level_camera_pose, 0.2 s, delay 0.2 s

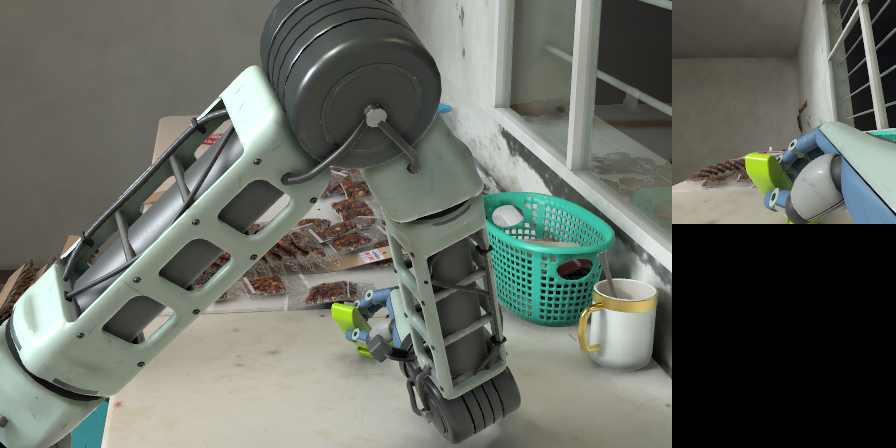R 23 499 1192, -68 42 60, 28 -62 74, 8, tips 12 28 104, 19 48 104, 5 48 105, -9 36 47, -18 35 43. Camera 562, 0 30 95, 100 0 0
R506625548432542560528438574008t500500500i500500500m500500500r500500500l500500500

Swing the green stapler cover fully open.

R506626548432542561528438574000t505538478i497480490m499479487r500499500
